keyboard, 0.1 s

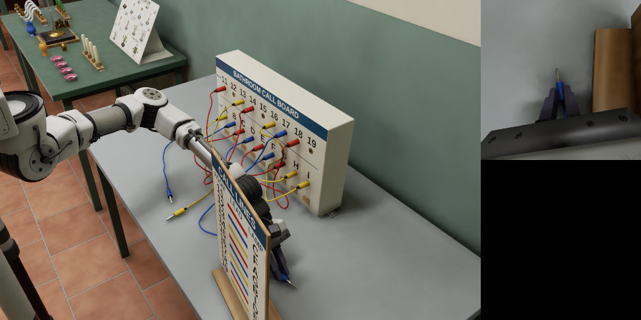R 82 870 686, 38 82 -43, -75 0 -66, 14. Base. Camera 885, -1 60 80, 100 2 0

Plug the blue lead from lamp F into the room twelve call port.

> x14
